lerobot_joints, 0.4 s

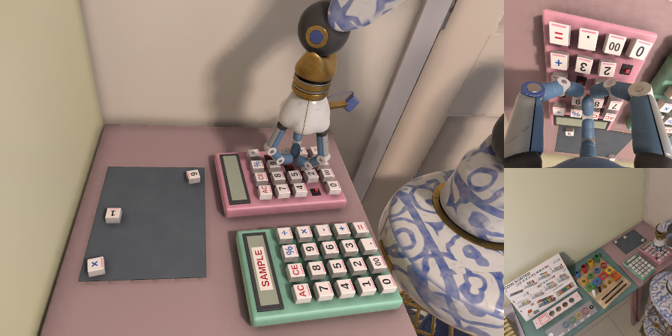R joints -6 14 -30 128 10 40 -106, 374 -125 56, -1 0 -100, 26 96 0, 10, tips 0 -15 132, 10 6 131, -11 6 131. Torso joints 516. Base. Camera 561 385 505, -16 -73 -67, -99 11 11
{"j1.pos": -5.5, "j2.pos": 14.3, "j3.pos": -29.7, "j4.pos": 128.5, "j5.pos": 10.5, "j6.pos": 40.3, "j7.pos": -106.3, "grip.pos": 7, "thumb_x.pos": 0.0, "thumb_y.pos": -14.7, "thumb_z.pos": 132.2, "index_x.pos": 10.4, "index_y.pos": 5.7, "index_z.pos": 131.5, "middle_x.pos": -10.8, "middle_y.pos": 6.0, "middle_z.pos": 131.1, "t1.pos": 516.2, "forward.pos": 0.0, "left.pos": 0.0, "turn_left.pos": 0.0}

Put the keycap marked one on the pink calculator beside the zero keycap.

{"j1.pos": -5.0, "j2.pos": 24.6, "j3.pos": -22.6, "j4.pos": 112.2, "j5.pos": 12.8, "j6.pos": 46.0, "j7.pos": -111.7, "grip.pos": 22, "thumb_x.pos": 0.0, "thumb_y.pos": -23.7, "thumb_z.pos": 132.2, "index_x.pos": 19.9, "index_y.pos": 10.9, "index_z.pos": 133.2, "middle_x.pos": -20.9, "middle_y.pos": 11.7, "middle_z.pos": 132.6, "t1.pos": 516.3, "forward.pos": 0.0, "left.pos": 0.0, "turn_left.pos": 0.0}
